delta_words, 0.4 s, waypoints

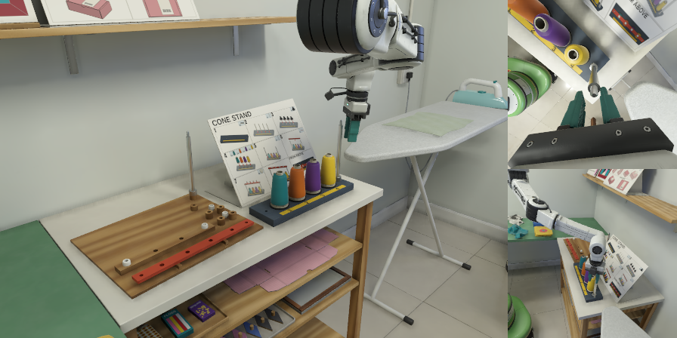R 314 408 1281, -8 100 -1, -8 0 100, 30. Base. Camera 1396, -1 38 93, 100 2 0

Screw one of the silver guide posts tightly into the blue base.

R right 37 up 19 near 37 tipnear 1 ccw 8 tipleft 8 B499499500
